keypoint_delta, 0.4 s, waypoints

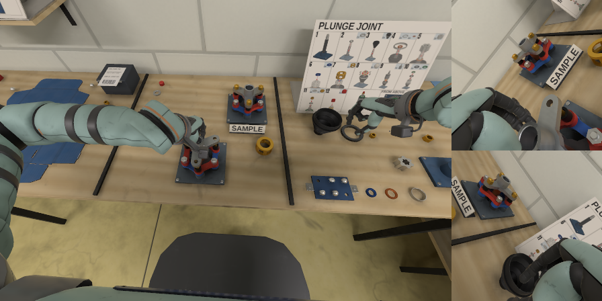R 338 378 301, 0 100 0, -29 0 96, 12, tips 12 22 105, 13 57 105, 6 36 62. L -81 415 280, 0 100 0, -25 0 -97, 29, tips 13 -17 105, 19 -59 105, 3 -59 105. Base. Camera 541, -1 86 52, 100 1 0

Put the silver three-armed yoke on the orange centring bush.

R500500500499500504502500495t500500500i500500500m500500499 L500520499504499515497499486t502479494i499513496m501508497 B500500500
